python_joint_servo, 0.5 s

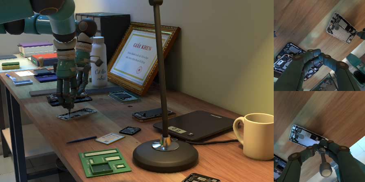R joints 123 52 -101 102 99 -67 -154, 498 -90 54, 1 0 -100, -69 -72 0, 3, tips 0 -9 145, 12 9 146, -12 13 145. L joints 107 35 -73 60 -77 93 -90, 562 49 56, -29 -12 -95, -70 -65 29, 0, tips 0 6 145, 12 -4 146, -12 -3 146. Torso joints 381. Base. Camera 172 -1256 391, 43 87 -25, 90 -45 -2
right.servo_j([2.149, 0.914, -1.765, 1.782, 1.726, -1.173, -2.683])
right.gripper.move(0.003)
right.move_thumb(0.000, -0.009, 0.145)
right.move_index(0.012, 0.009, 0.146)
right.move_middle(-0.012, 0.013, 0.145)
left.servo_j([1.865, 0.613, -1.276, 1.043, -1.347, 1.618, -1.578])
left.gripper.move(0.000)
left.move_thumb(0.000, 0.006, 0.145)
left.move_index(0.012, -0.004, 0.146)
left.move_middle(-0.012, -0.003, 0.146)
torso.move(0.381)
base.move(0.000, 0.000, 0.000)

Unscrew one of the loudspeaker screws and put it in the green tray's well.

right.servo_j([2.154, 0.916, -1.761, 1.783, 1.732, -1.180, -2.677])
right.gripper.move(0.000)
right.move_thumb(0.000, 0.007, 0.137)
right.move_index(0.012, 0.002, 0.143)
right.move_middle(-0.012, -0.006, 0.137)
left.move_thumb(0.000, 0.004, 0.144)
left.move_index(0.012, -0.002, 0.145)
left.move_middle(-0.012, -0.002, 0.146)
